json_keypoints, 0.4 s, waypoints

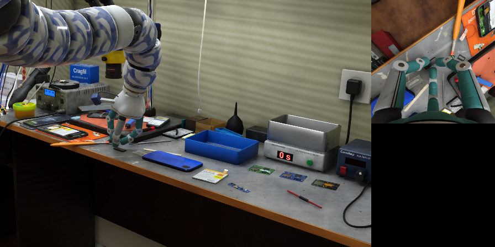R 754 61 31, 0 36 -93, 87 47 18, 15, tips 0 -17 145, 13 7 144, -13 7 144. Camera -136 -843 421, 77 59 -26, 61 -79 4
{"arm": {"points": [754.5, 18.2, 142.7, 739.0, 53.2, 27.7, 769.1, 69.5, 33.8], "thumb": [0.0, -17.2, 145.5], "index": [12.6, 7.2, 144.3], "middle": [-12.6, 7.2, 144.3]}}

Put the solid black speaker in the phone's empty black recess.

{"arm": {"points": [760.4, 19.9, 131.1, 740.6, 52.5, 15.1, 779.8, 73.6, 23.2], "thumb": [0.0, -20.9, 147.0], "index": [17.7, 10.5, 146.7], "middle": [-17.7, 10.5, 146.7]}}
